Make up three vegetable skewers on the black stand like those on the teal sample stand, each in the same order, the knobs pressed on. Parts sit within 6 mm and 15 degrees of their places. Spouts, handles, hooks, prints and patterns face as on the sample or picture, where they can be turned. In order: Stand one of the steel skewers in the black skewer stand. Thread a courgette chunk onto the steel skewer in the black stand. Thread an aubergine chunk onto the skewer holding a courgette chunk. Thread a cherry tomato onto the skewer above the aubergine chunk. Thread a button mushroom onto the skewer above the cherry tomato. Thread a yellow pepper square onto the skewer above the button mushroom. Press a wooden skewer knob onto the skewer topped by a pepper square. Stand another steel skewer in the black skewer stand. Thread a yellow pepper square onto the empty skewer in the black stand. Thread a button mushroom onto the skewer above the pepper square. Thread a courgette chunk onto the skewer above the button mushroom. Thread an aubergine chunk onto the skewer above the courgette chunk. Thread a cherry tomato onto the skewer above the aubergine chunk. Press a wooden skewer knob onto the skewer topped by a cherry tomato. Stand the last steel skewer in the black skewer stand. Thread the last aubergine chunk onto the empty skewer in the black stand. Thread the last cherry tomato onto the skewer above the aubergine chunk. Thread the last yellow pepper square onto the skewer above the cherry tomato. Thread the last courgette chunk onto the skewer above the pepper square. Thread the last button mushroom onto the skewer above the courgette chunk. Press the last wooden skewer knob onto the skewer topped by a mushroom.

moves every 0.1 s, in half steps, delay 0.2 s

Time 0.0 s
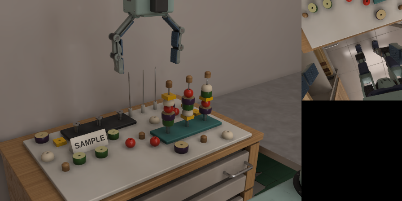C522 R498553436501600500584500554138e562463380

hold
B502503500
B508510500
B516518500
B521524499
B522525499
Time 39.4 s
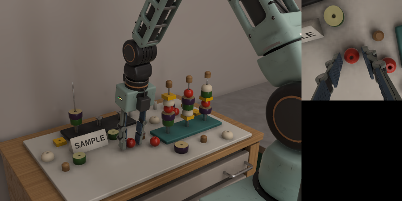C522 R485618470490599513581500559043e528481417

hold
hold
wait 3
R499500502500500500497
hold
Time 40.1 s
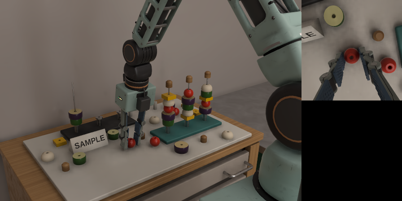C522 R485618470490599513581500559032e528481417

R500500500
hold
hold
hold
R500500500500500500503
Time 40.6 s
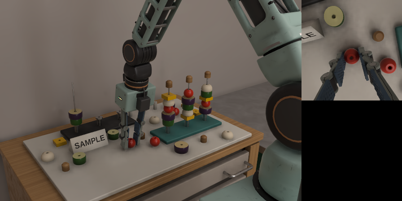C522 R485618470490599513581500559029e528481417

hold
hold
R500500500502500501496
hold
hold
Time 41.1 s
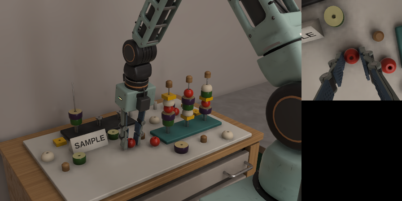C522 R485618470490599513581500559032e528481417

hold
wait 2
R500484500
R497464501
R484440507
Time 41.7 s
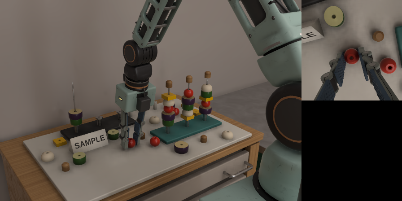C522 R485618470489598514581500559029e528481417

R467426514
R453418520499500497500
R444416524
R434418528
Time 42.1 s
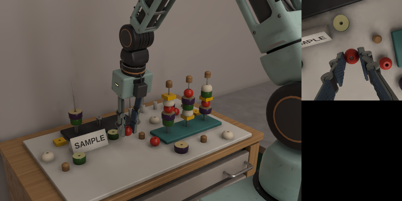C522 R482607471489598514581500559029e530477413

R433422530
R428424531
R429428529
R428428531
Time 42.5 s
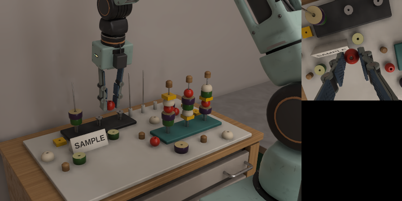C522 R468589477490599514581499559029e528478411

R430430532
R433434531
R437442527
R453462520
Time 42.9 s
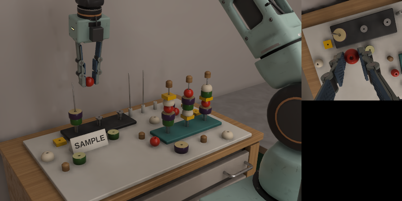C522 R453573484491599514581499559029e521483415

R467480514
R484492509
hold
hold
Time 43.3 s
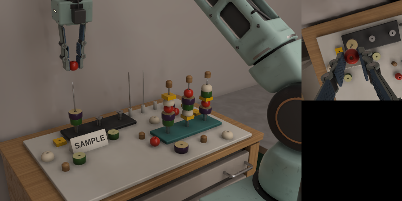C522 R442564488491599514581499559029e513492419

hold
R499512502
R498526504
R498534504
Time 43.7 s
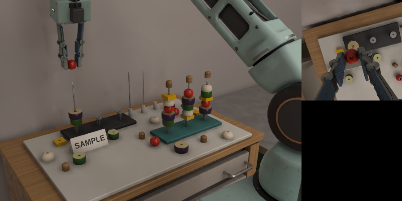C522 R442564489490599514581499559029e513493419

R499532502
R500526500
R500522500
R500518500
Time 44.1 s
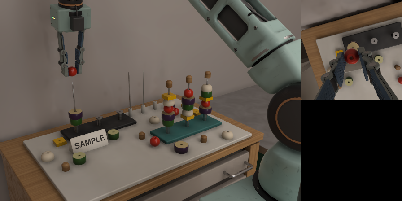C522 R441570489490599514581500559029e512494420

R500512500
R500508500
R500508500
hold
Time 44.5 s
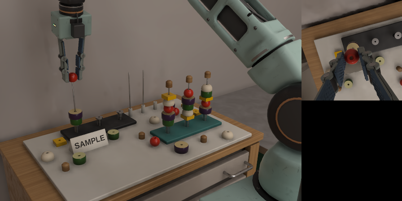C522 R441574489490599514581499559029e512494420

hold
hold
R500500500499500502512
hold
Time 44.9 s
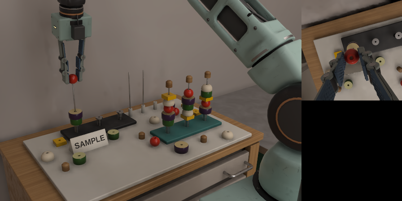C522 R441575489490599514581500559029e512494420

R500500500500500500500
hold
R499492502499500497500
R499478502494500494500
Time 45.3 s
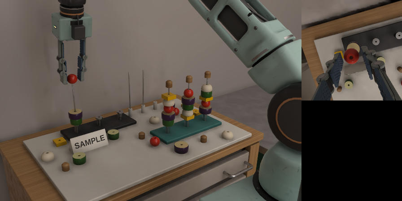C522 R441575489490599514581500559041e512494420

R499468502489500491500
R499470502489500491500
R499478502491500495500
R500490500495500497500
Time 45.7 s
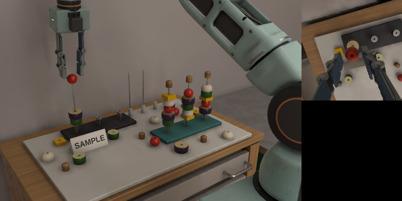C522 R441570490494599509581500559041e510498423

hold
hold
R500500500500500500468
hold
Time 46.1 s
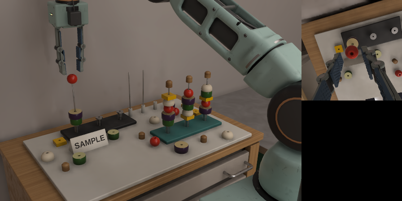C522 R441568490496600505581500559041e507504426

hold
hold
hold
hold
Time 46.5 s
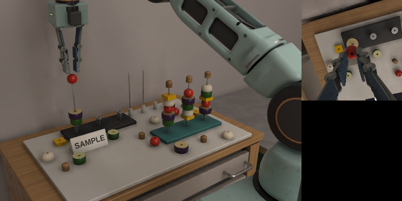C522 R441568490496600505581500559013e507504426

R500502500
R501510498
R501516498
R500516500
R499514502
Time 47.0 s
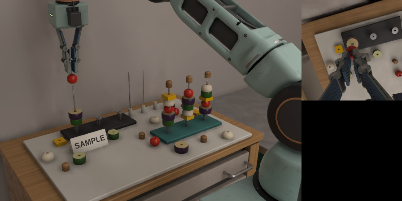C522 R441568490496600505581500559008e508504426

R500516500
R500520500
R500528500
R500538500
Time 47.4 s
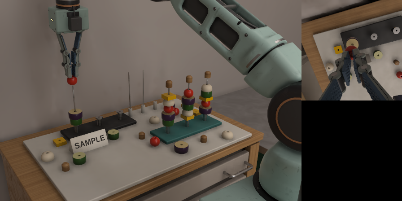C522 R441571490496600505581500559008e508503426

R500552500
R501564498
R502572496
R502572496
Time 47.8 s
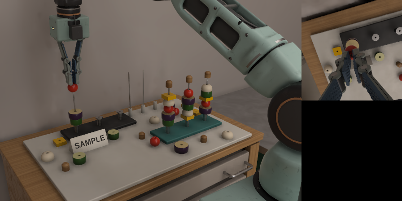C522 R441578489496600506581500559008e508503426

R501558498
R501542498
R501524498
hold
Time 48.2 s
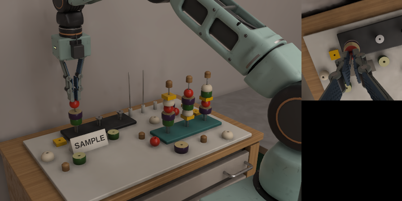C522 R441591489496600506581500559008e507505426

hold
R502492496500500500540
R507480488500500500540
R518478464502500501540
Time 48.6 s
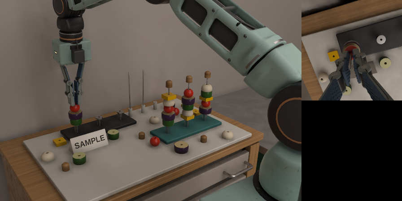C522 R442593489496600506581500559008e507505426

R527488439504500502532
R526506420505500503500
R514522407504500505500
R493534409504500505500
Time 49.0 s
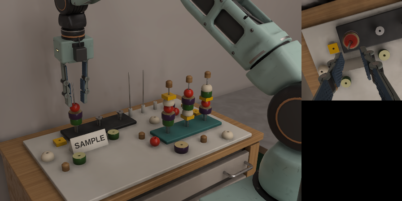C522 R445590481495600507581500559043e511495420

R469542415505500503500
R446548429504500502500
R432550445504500502500
R434554462504500502500
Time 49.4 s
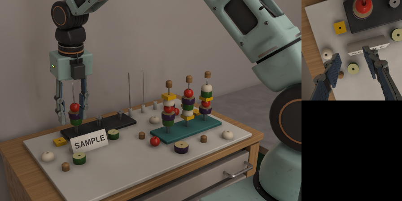C522 R444597462492599511581500559048e513486409

R444554474
R464542487501500503500
R484530496
R496516498
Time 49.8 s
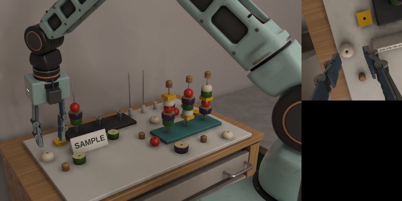C522 R430608453491599514581499559048e502493406

hold
hold
hold
hold
